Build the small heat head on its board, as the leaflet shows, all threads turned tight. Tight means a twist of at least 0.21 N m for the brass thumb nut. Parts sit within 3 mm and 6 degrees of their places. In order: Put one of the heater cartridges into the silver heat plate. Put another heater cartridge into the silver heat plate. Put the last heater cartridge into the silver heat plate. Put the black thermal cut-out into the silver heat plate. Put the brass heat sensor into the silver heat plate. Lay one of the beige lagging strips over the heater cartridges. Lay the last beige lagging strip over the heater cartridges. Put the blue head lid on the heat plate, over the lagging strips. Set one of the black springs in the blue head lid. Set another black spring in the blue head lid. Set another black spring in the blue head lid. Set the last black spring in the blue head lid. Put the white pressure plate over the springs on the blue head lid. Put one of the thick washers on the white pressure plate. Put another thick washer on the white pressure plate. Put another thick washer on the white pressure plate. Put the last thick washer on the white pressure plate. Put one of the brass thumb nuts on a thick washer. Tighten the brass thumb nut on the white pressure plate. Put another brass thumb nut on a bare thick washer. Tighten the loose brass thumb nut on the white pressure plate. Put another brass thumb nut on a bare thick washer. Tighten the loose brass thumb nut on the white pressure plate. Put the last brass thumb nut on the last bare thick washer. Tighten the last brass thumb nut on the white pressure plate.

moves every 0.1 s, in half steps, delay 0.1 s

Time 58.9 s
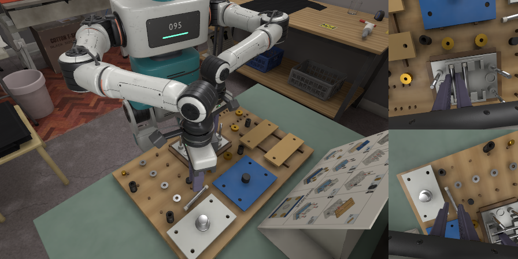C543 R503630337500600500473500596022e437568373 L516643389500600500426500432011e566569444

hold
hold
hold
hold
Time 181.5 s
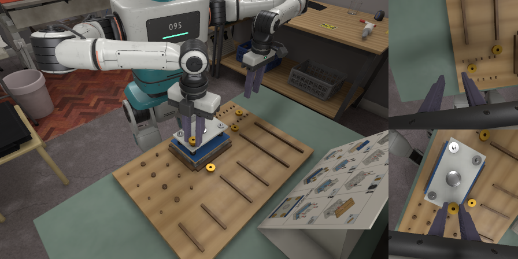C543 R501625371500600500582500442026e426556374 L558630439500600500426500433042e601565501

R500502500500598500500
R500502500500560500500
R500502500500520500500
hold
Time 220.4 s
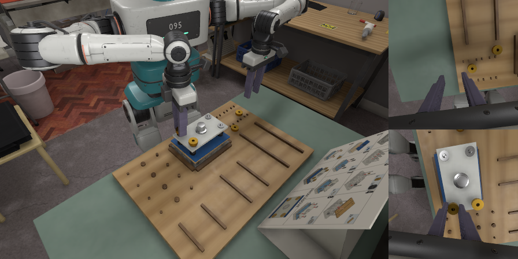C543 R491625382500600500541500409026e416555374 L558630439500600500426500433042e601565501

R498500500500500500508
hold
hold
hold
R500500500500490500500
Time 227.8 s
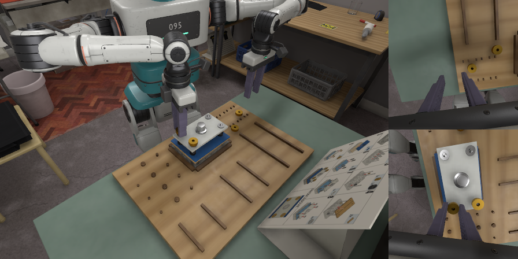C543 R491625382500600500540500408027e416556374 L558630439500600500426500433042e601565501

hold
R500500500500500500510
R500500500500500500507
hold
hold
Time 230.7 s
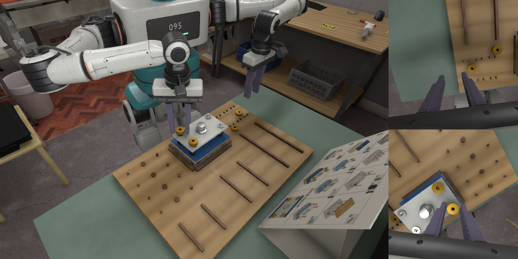C543 R491625382500600500400500501034e417568372 L558630439500600500426500433042e601565501

R500500500500390500500e504506499
R500500500498392500500
R500502500498392500500
R500502500500392500500
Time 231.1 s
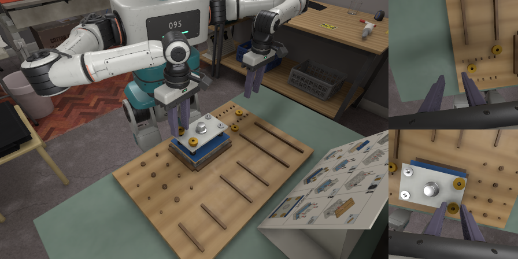C543 R491625382500600500440500420034e417569371 L558630439500600500426500433042e601564500

R500498500500398500500
R500500500500436500500
hold
hold
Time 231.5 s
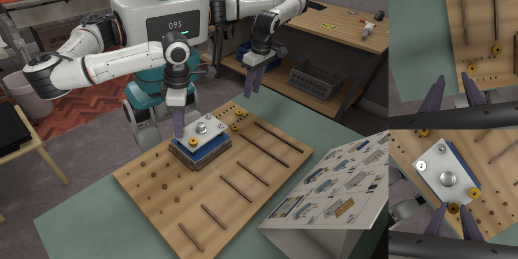C543 R491625382500600501494501400034e418571371 L558630439500600500426500433042e601564501

R500500500498500500488
hold
hold
hold
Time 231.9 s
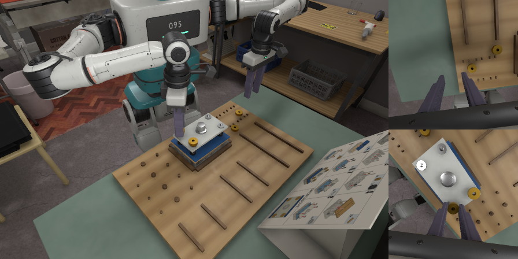C543 R491625382500600500496500400027e418571371 L558630439500600500426500433042e601564501

R500498500500508500500e498490502
R500500500500546500495 Le500500502
R500500500502588500500
R500500500502606500500
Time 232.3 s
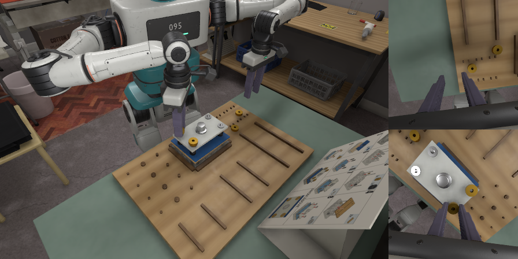C543 R491625382500600500471500404026e417570371 L558630439500600500426500433042e601565501

R500500500500610500500
R500500500500610500500
R500500500500608500500
R500500500500608500500
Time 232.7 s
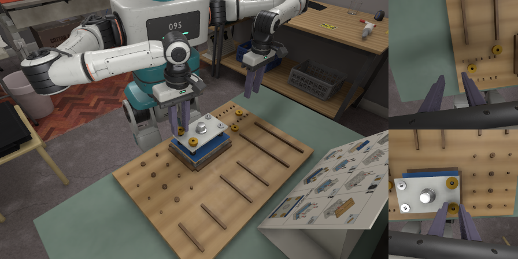C543 R491625382500600500410500457026e417569371 L558630439500600500426500433042e601564501

R500500500500610500500
R500500500500610500500e496486501
R498500500500608500500
R498500500500608500500
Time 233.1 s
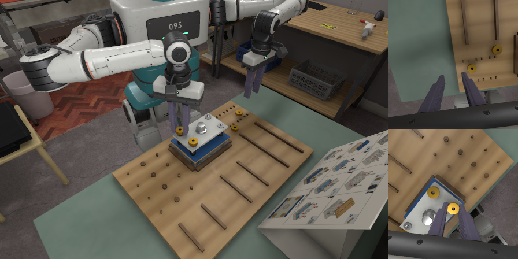C543 R491625382500600500408500538026e417567372 L558630439500600500426500433042e601564501

R498500500500610500500
R498500500500610500500
R498500500500608500500e496488501
R498500500500608500500
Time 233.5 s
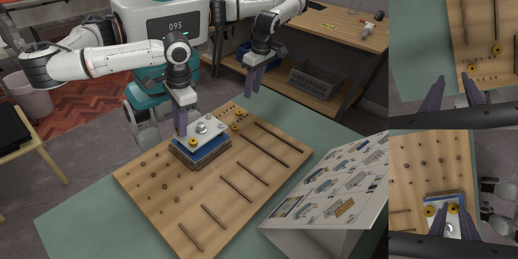C543 R491625382500600500466500594026e417565372 L558630439500600500426500433042e601564501

R498500500500610500500
R498500500500610500500
R498500500500608500500
R498500500500608500500e498484504
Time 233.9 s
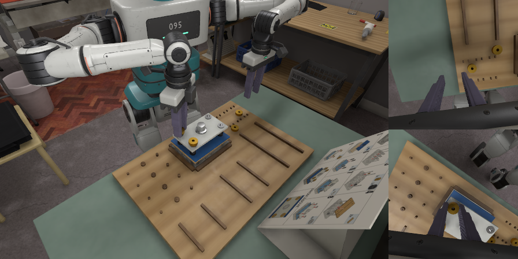C543 R491626382500600500538500593026e417563372 L558630439500600500426500433042e601564501

R498500500500610500500
R498500502500610500500
R498500502500608500500
R498500502502608500500
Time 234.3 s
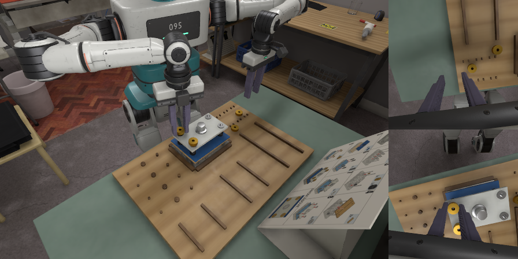C543 R491626382500600499597500524026e417561373 L558630439500600500426500433042e601564501

R500500502502608500500
R500500502500608500500e500482504
R500500502500610500500
R500500500500610500500
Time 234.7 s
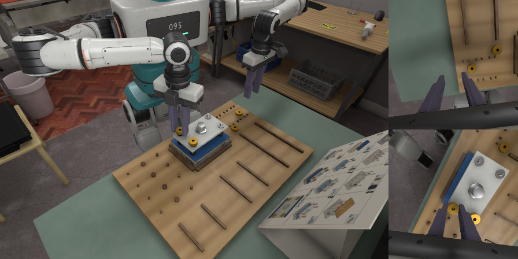C543 R491626382500600500589500454026e416558373 L558630439500600500426500433042e601564501

R500500500500600500500
R500500500500562500500
R500500500500522500500
hold
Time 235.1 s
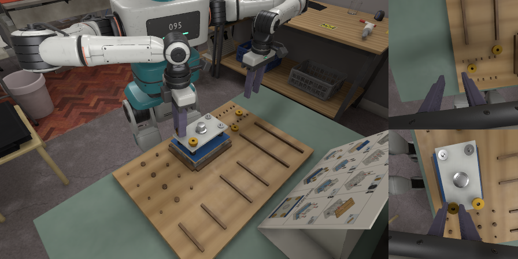C543 R491626382500600500538500408026e416556374 L558630439500600500426500433042e601564501

hold
R500500500500500500510
R500500500500500500508
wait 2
R500500500500492500500
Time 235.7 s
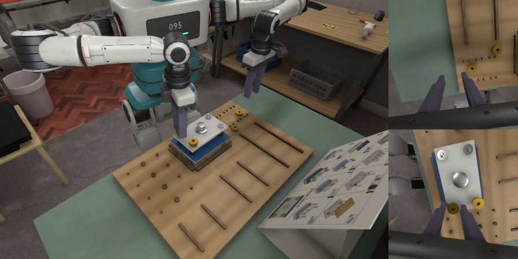C543 R491626382500600500538500407035e416556374 L558630439500600500426500433042e601564501

R500500500500454500500
R500500500500412500500
R500500500500394500500e500508498
R500500500500392500500
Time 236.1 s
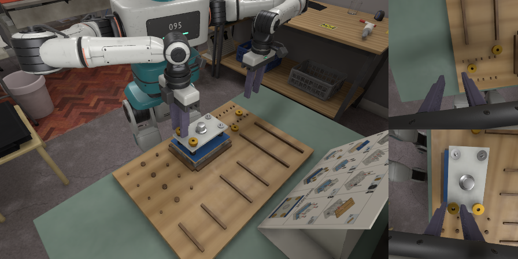C543 R491626382500600500559500420034e416557373 L558630439500600500426500433042e601564501

R500498500500392500500
R500500500500392500500
R500500500500390500500
R500500500500390500500e500506498
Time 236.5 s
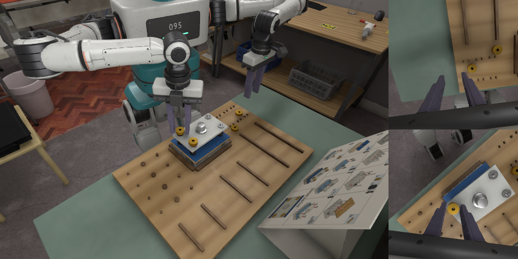C543 R491626382500600500600500500034e417560373 L558630439500600500426500433042e601564501

R500500500500392500500
R500500500500392500500
R500500500500390500500
R500502500500390500500
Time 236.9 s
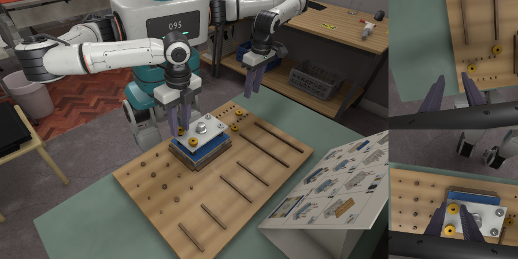C543 R491625382500600500574500567034e417562372 L558630439500600500426500433042e601564501

R500500500500392500500
R500500500500392500500e498504500
R500500500500392498500
R500500500500392500500
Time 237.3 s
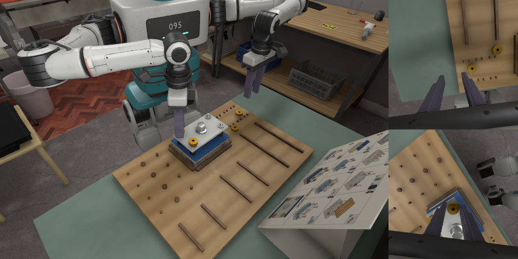C543 R491626382499600500500500600034e417564372 L558630439500600500426500433042e601564501

R500500500500390500500
R500500500500390500500
R500500500500392500500
R500500500500392500500e498500500
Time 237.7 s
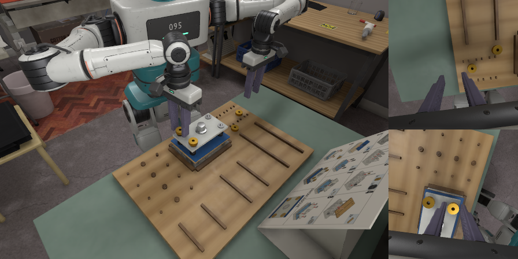C543 R491625382500600500426500567034e417567372 L558630439500600500426500433042e601564501

R500500500500392500500
R500500500500390500500
R500500500500390500500
R500500500498392500500
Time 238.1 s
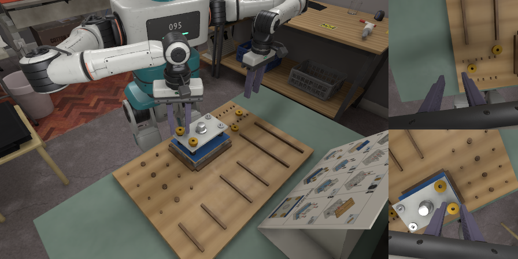C543 R491626382500600500400500490034e417568371 L558630439500600500426500433042e601564501

R500500500498392500500
R500500500500392500500
R500502500500390502500e500500500
R500500500500398500500
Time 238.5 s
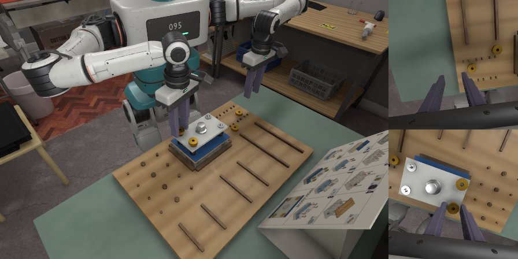C543 R491625382500600500449500414034e417570371 L558630439500600500426500433042e601564501

R500498500500438500500
hold
R500500500498498500500
R500500500500500500488
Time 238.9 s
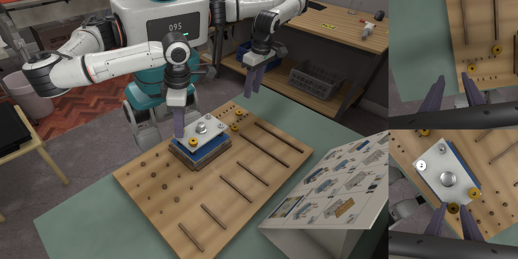C543 R491625382500600500495500400034e418570371 L558630439500600500426500433042e601565501

R500500500500500500500
hold
hold
R500500500500508500500
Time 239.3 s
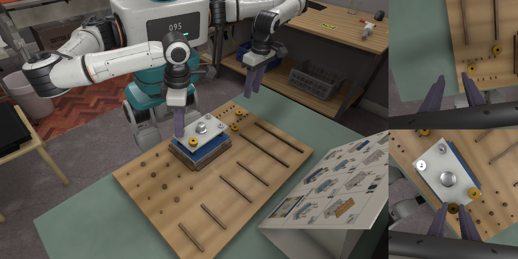C543 R491625382500600500495500400027e418570371 L558630439500600500426500433042e601565501

R500500500500546500494
R500500500500588500500
R500502500500606500500
R500502500500608500500
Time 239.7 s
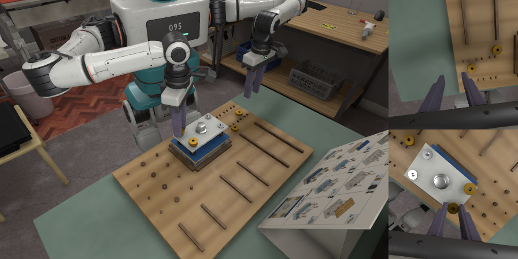C543 R491625382500600500462500408027e418570371 L558630439500600500426500433042e601565501

R500500500500608500500
R500500500500608500500e500490500
R500500500500610500500
R500500500500610500500
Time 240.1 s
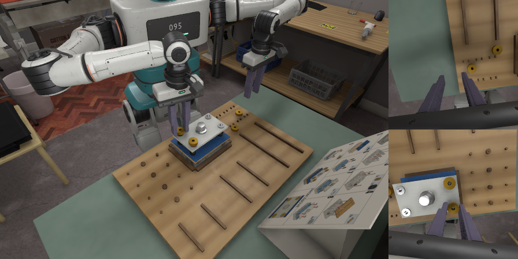C543 R491625382500600500406500466027e418569371 L558630439500600500426500433042e601564501

R500500500500608500500e496490501
R498500500500608500500
R498500500500610500500
R498500500500610498500
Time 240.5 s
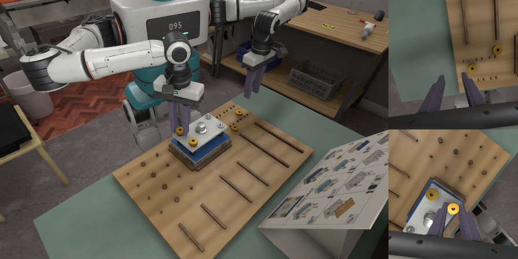C543 R491626382500600500412500547027e417567372 L558630439500600500426500433042e601564501

R498502500500608498500e498490502
R498502500500608500500
R498502500500610500500
R498502500502610500500
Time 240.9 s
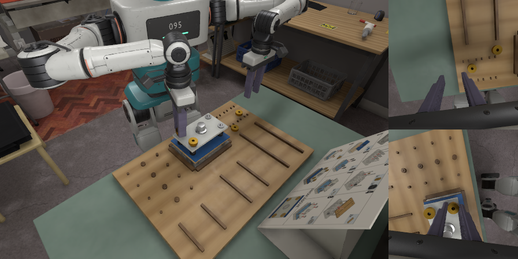C543 R491626382500600500475500597027e417565372 L558630439500600500426500433042e601564501

R498502500502608500500e498484504
R498500500500608500500
R498500500500610502500
R498500500500610500500
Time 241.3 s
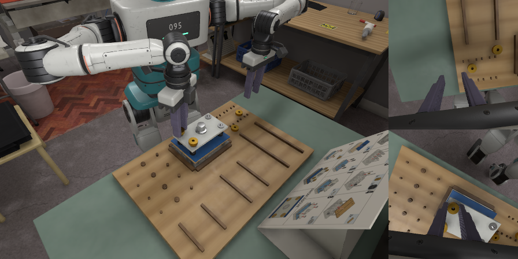C543 R491626382500600500555500583027e416562372 L558630439500600500426500433042e601564501

R498500500500608500500
R498500500500608500500
R498500502502610500500
R500500502502610500500e504486502
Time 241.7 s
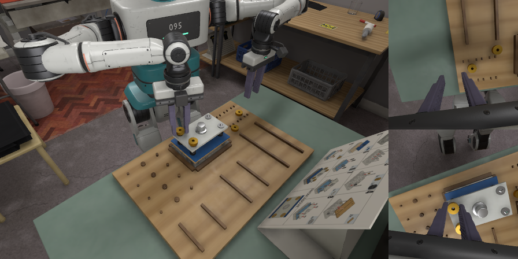C543 R491626382500600500599500515027e416561373 L558630439500600500426500433042e601564501

R500500502502608500500
R500500500500608500500
R500500500500610500500
R500500500500602500500e501484504
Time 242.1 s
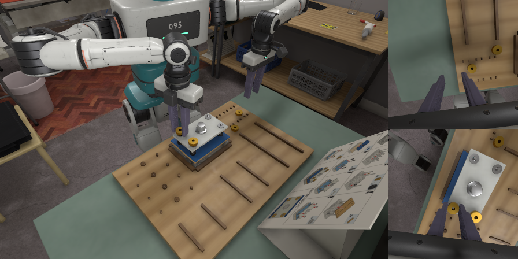C543 R491626382500600500577500437027e416558373 L558630439500600500426500433042e601564501

R500500500500562500500
R500500500500522500500
hold
hold
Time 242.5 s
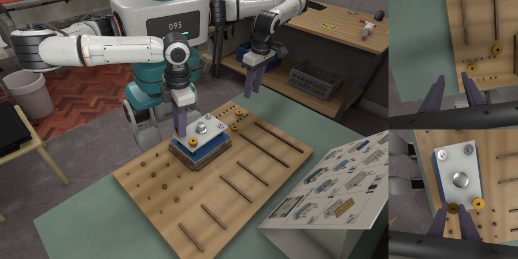C543 R491626382500600500538500408027e416556374 L558630439500600500426500433042e601564501

R500500500500498500510
R500500500500498500507
hold
hold
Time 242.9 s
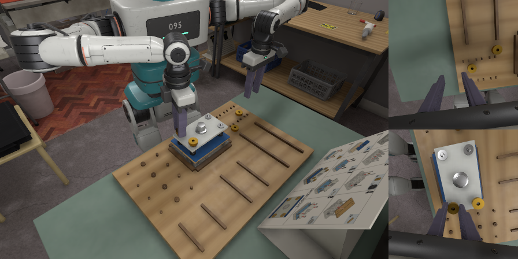C543 R491626382500600500539500408029e416556374 L558630439500600500426500433042e601564501

R500500500500494500500
R500500500500456500500
R500500500500416500500
R500502500500400500500
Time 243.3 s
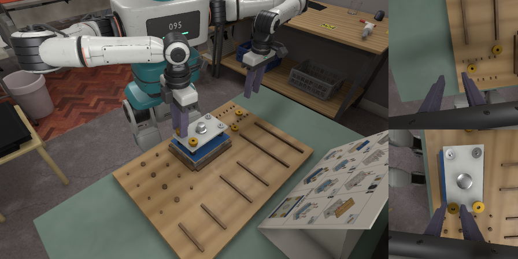C543 R491626382500600500551500414034e416556374 L558630439500600500426500433042e601564501

R500500500500398500500
R500500500500398500500
R500500500500396500500e504508499
R500500500498396500500
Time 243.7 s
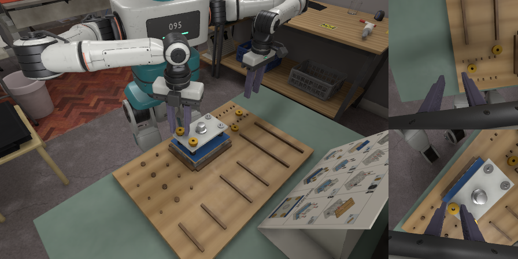C543 R491626382500600500599500484034e416560373 L558630439500600500426500433042e601564501

R500500500498398500500
R500500500500398500500
R500500500500396500500
R500500500500396500500e500502500
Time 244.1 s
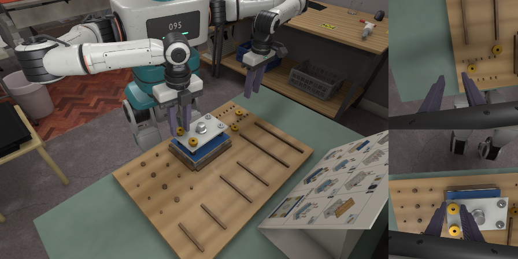C543 R491626382500600500580500559034e417562372 L558630439500600500426500433042e601564501

R500500500500398500500
R500500500500398500500
R500502500500396500500
R500500500500396500500
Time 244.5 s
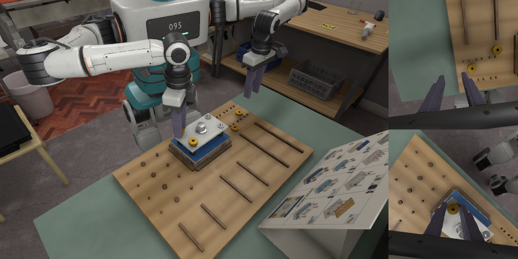C543 R491626382500600500524500597034e417564372 L558630439500600500426500433042e601564501

R500500500500396500500
R500500500500398500500
R500500500500398500500e498500500
R500500500500396500500
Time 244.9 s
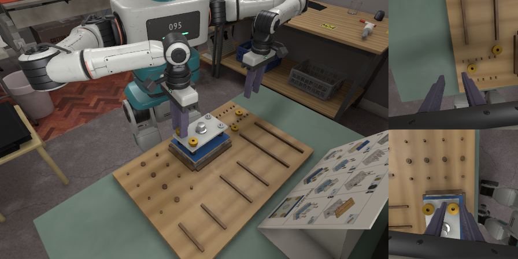C543 R491626382500600500448500585034e417566372 L558630439500600500426500433042e601564501

R500500500500396500500
R500500500500398500500
R500500500500398500500
R500500500500396500500
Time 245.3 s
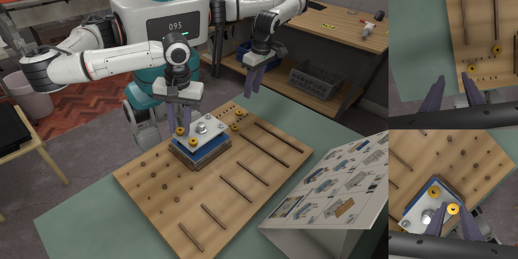C543 R491626382500600500401500513034e417567371 L558630439500600500426500433042e601564501

R500500500498396500500
R500500500498398500500e500500500
R500500500500404500500
R500500500500440500500
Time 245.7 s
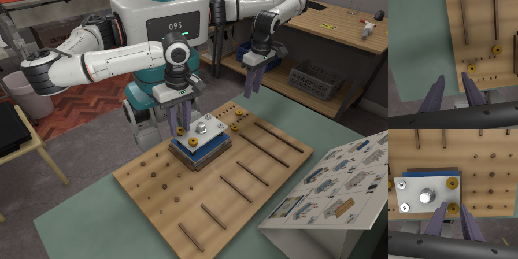C543 R491626382500600500421500439034e417569371 L558630439500600500426500433042e601564501

hold
hold
R500500500500500500484
hold
hold
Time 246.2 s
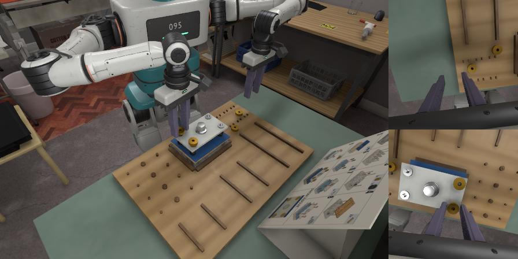C543 R491626382500600500433500426034e417569371 L558630439500600500426500433042e601564501

hold
R500500500500508500500
R500500500500544500500
R500500500500580500500
